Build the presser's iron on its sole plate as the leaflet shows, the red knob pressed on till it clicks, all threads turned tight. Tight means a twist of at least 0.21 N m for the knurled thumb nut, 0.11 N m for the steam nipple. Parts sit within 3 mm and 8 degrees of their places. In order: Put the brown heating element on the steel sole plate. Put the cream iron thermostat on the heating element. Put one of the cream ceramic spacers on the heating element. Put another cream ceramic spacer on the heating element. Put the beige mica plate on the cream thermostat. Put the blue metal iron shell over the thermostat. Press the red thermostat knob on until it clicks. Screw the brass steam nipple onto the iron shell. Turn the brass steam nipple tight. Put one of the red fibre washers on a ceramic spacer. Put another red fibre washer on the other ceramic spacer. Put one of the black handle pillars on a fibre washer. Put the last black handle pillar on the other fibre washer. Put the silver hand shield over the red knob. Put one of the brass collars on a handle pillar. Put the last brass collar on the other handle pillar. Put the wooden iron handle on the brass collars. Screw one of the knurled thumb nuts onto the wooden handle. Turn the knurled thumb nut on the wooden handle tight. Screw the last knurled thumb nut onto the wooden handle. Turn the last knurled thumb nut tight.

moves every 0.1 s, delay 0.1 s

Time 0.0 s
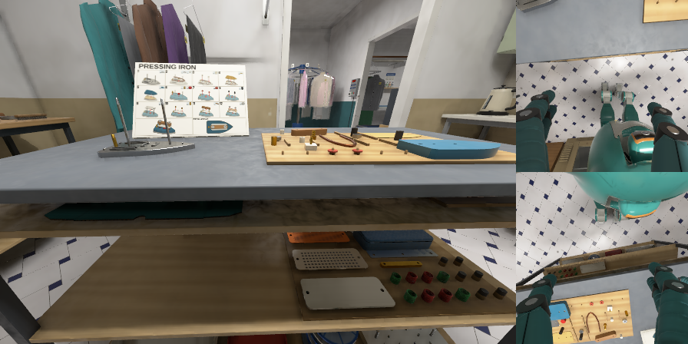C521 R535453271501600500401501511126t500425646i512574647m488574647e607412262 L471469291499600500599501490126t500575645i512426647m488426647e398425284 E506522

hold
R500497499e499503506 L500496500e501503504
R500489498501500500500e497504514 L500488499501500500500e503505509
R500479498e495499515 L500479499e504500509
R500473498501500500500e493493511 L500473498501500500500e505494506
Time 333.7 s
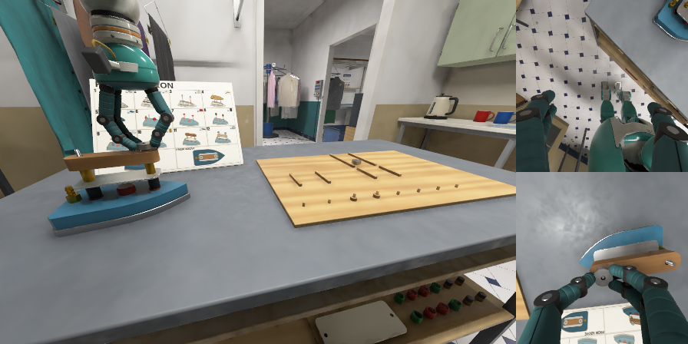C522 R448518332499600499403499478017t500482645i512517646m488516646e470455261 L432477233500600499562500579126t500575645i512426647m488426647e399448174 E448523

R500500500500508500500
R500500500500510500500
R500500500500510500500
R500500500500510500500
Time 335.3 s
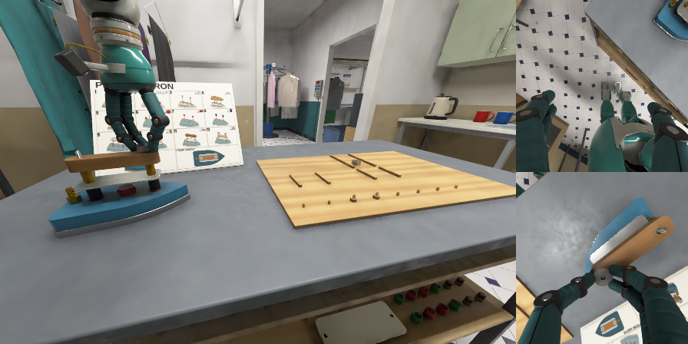C522 R448519332499600499404499529017t500482645i512517646m488516646e470456260 L432477233500600499562500579126t500575645i512426647m488426647e399449173 E448523

R499500500499510500500
R499500500499510500500
R499500500500510500500
R499499500500510499500
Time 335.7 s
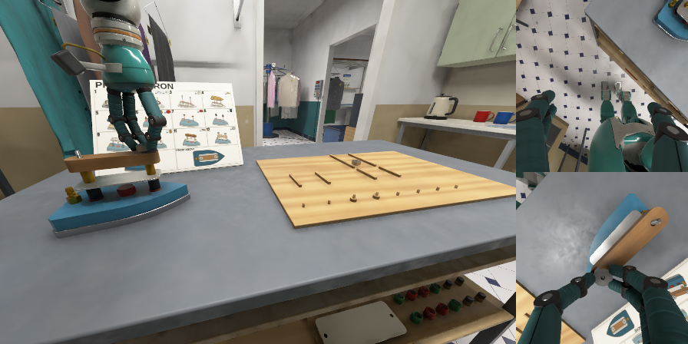C522 R448519331499600499409500542017t500482645i512517646m488516646e470457261 L432477233500600499562500579126t500575645i512426647m488426647e399449173 E448523

R499500500500510499500
R499500500500510500500
R499499500500510500500
R499500500500510500500
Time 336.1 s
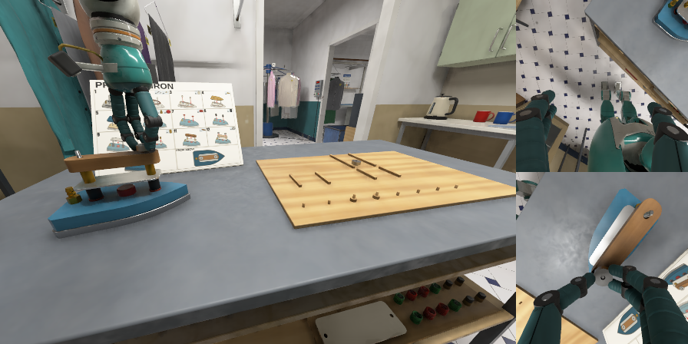C522 R448519331499600499416500555017t500482645i512517646m488516646e470457261 L432477233500600500562500579126t500575645i512426647m488426647e399449174 E448523

R499500500500510500500
R499499500500510500500
R499500500500510500500
R499500500500507500500
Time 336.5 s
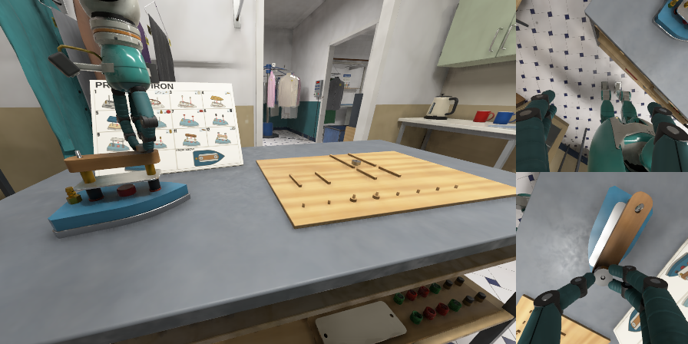C522 R448519331499600499426500567017t500482645i512517646m488516646e470457261 L432477233500600499562500579126t500575645i512426647m488426647e399449174 E448523

R499499500500505500500
R499500500500504500500
R499500500500504500500
R499499500500504500500
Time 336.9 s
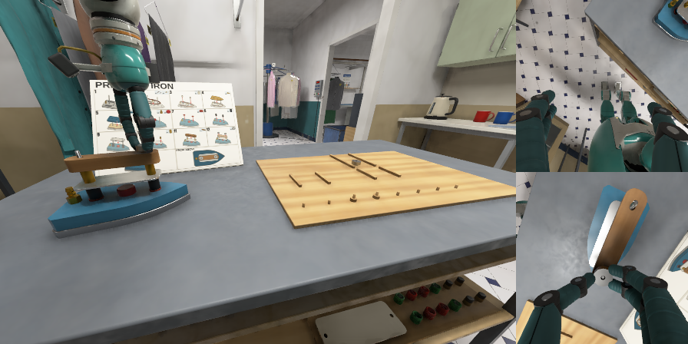C522 R448519331499600499429500571017t500482645i512517646m488516646e470458260 L432477233500600499562500579126t500575645i512426647m488426647e399449173 E448523

R500500500500500500500
hold
hold
hold
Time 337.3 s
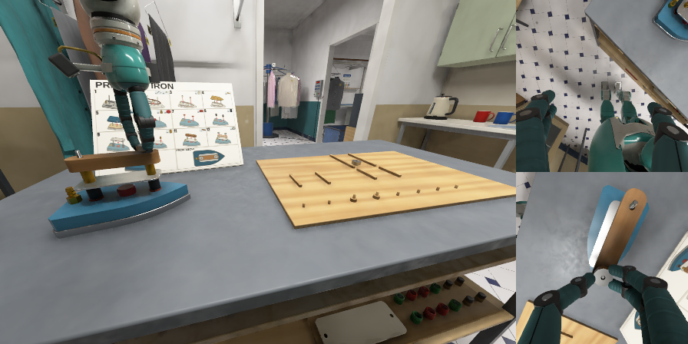C522 R448519331499600499429500571017t500482645i512517646m488516646e470458260 L432477233500600499562500579126t500575645i512426647m488426647e399449173 E448523

hold
R499500500500497500500
R499499500500494500500t500517493i500487496m500487496
Rt500506498i500496499m500496499
Rt500499500i500501500m500501500
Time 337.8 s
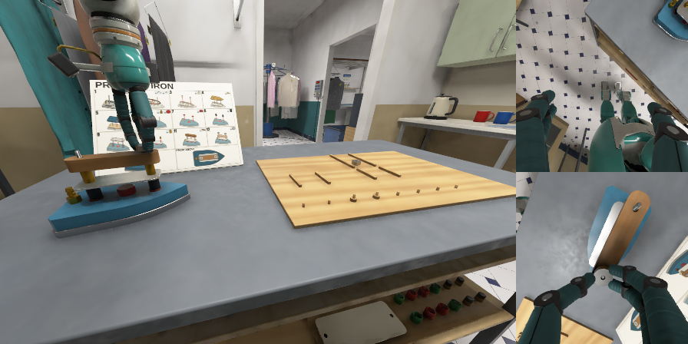C522 R448519331499600499425500566017t500482645i512517646m488516646e470458260 L432477233500600499562500579126t500575645i512426647m488426647e399449173 E448523

R500500500t500498500i500502500m500502500
Rt500498500i500503500m500503500
Rt500497500i500504500m500504500
Rt500493500i500506500m500507500
Rt500494500
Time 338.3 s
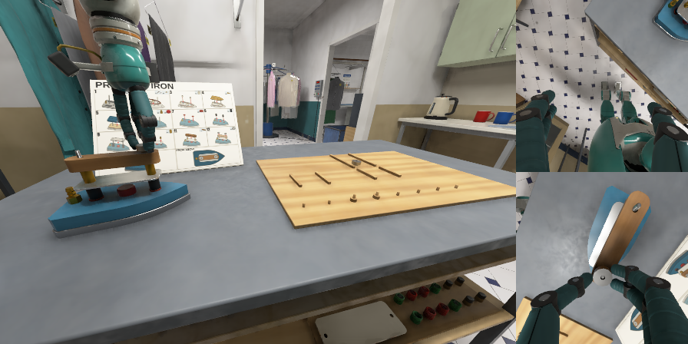C522 R448519331499600499425500567026t500478645i512521646m488520646e470458260 L432477233500600499562500579126t500575645i512426647m488426647e399449173 E448523

Rt500497500m500505500
Rt500499500
Ri500501500
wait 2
R500492500
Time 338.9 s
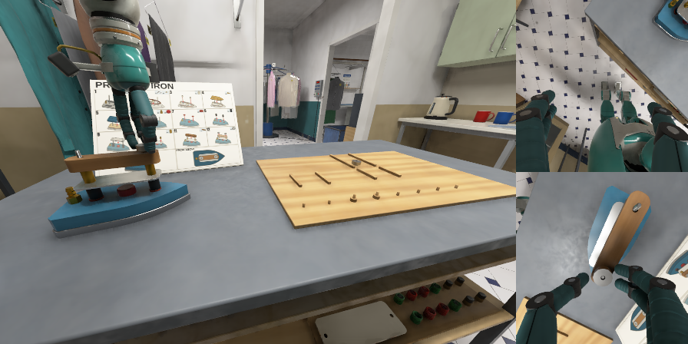C522 R448519331499600499425500567036t500473646i512526647m488526647e470458260 L432477233500600499562500579126t500575645i512426647m488426647e399449173 E448523

R502484501500498500500
R512480505500493500500
R525484511500486500500
R537495516500479500500
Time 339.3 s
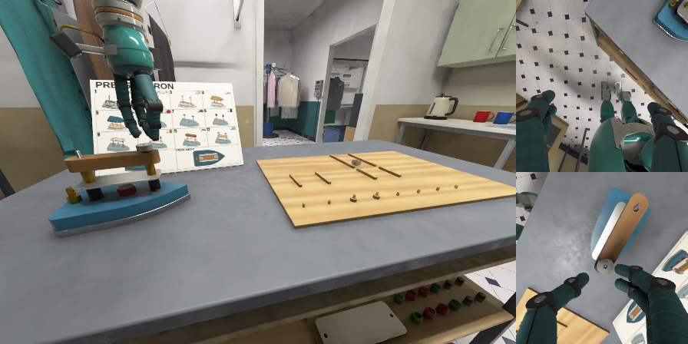C522 R453512334499600499419500558036t500473646i512526647m488526647e471454261 L432477233500600500562500579126t500575645i512426647m488426647e399449174 E448523

R545505519500474500500e501494513
R548511520500472500500e501495517
R549511521500472500500e501496520
R549512520500472499500e502498523
